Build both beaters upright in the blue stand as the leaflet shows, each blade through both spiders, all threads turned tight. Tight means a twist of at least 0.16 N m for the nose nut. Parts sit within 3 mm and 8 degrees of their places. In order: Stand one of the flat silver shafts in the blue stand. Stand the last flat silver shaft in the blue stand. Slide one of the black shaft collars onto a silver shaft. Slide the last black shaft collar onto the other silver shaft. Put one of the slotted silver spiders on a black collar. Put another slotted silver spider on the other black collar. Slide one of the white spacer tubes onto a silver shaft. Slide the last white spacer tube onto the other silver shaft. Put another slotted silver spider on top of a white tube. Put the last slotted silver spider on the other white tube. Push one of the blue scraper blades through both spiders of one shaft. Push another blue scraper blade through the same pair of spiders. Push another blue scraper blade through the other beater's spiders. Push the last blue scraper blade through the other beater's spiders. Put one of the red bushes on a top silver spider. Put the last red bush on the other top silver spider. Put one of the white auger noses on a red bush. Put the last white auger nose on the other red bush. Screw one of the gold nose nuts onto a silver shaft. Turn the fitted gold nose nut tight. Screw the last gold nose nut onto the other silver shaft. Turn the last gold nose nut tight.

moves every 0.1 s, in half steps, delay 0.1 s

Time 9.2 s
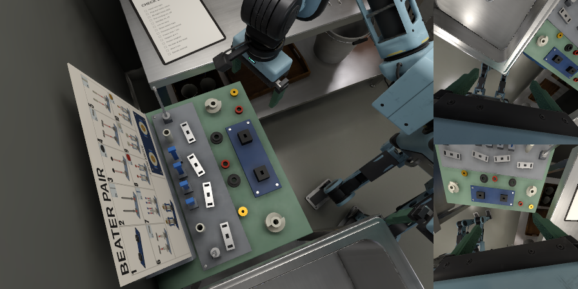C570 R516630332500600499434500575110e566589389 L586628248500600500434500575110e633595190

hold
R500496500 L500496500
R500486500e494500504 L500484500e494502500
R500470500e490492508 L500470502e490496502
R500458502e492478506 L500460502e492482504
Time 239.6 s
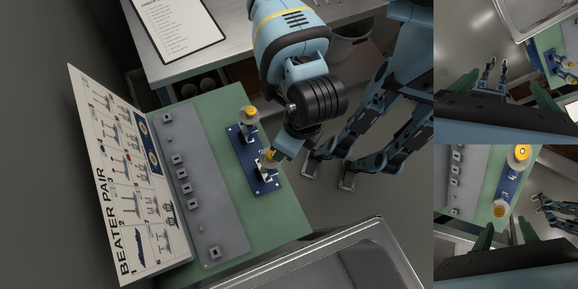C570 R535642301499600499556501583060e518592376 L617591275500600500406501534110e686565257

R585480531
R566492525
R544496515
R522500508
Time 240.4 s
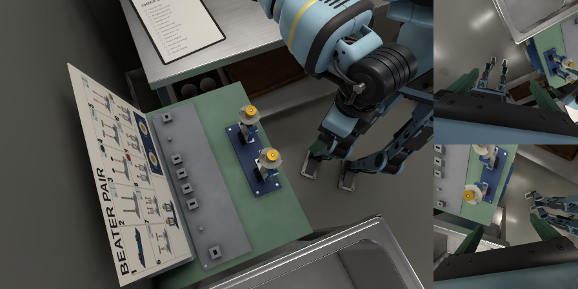C570 R554637307499600500556501583100e518591374 L617591275500600500406500534110e686565257

hold
hold
hold
hold
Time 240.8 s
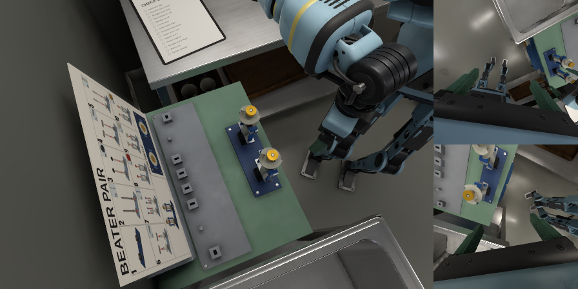C570 R554637307499600500556501583100e518591374 L617591275500600500406500534110e686565257

hold
hold
hold
hold
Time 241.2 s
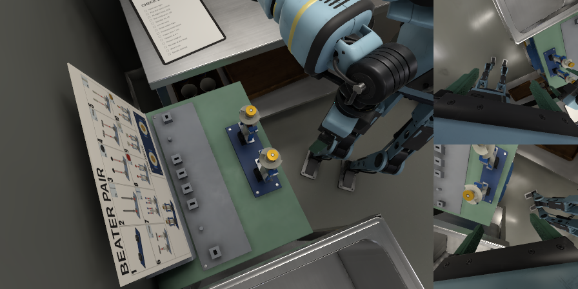C570 R554637307499600500556501583100e518591374 L617591275500600500406500534110e686565257

done
